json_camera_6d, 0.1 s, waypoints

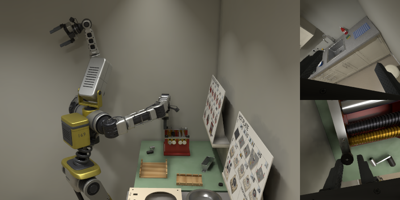R 106 187 2163, 1 96 30, -4 30 -95, 30. L -581 -383 1924, -90 44 2, 29 54 79, 110. Base. Camera 1806, -1 -96 -29
{"right": {"position": [0.106, 0.187, 2.163], "rotation": [0.999, 0.007, -0.043, -0.043, 0.296, -0.954], "gripper": 0.030}, "left": {"position": [-0.581, -0.383, 1.924], "rotation": [-0.338, -0.718, 0.608, 0.286, 0.538, 0.793], "gripper": 0.110}, "base": [0.000, 0.000, 0.000]}

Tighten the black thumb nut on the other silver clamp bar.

{"right": {"position": [0.127, 0.187, 2.164], "rotation": [0.999, 0.014, -0.051, -0.053, 0.294, -0.954], "gripper": 0.030}, "left": {"position": [-0.580, -0.383, 1.924], "rotation": [-0.330, -0.719, 0.612, 0.290, 0.539, 0.791], "gripper": 0.110}, "base": [0.000, 0.000, 0.000]}
